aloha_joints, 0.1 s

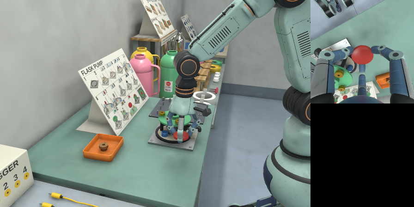R joints -19 6 119 -4 45 -14, 357 127 94, 1 1 -100, 81 59 1, 47, tips 0 -31 146, 28 16 146, -28 16 146. Torso joints 189. Base. Camera 222 915 568, 26 -87 -41, -96 -29 1
[-0.331, 0.110, 2.071, -0.078, 0.778, -0.245, 0.33, 0.000, -0.031, 0.146, 0.028, 0.016, 0.146, -0.028, 0.016, 0.146, 0.189, 0.000, 0.000, 0.000]

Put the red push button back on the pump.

[-0.234, 0.077, 2.027, -0.061, 0.848, -0.356, 0.23, 0.000, -0.019, 0.142, 0.013, 0.008, 0.140, -0.012, 0.007, 0.140, 0.189, 0.000, 0.000, 0.000]
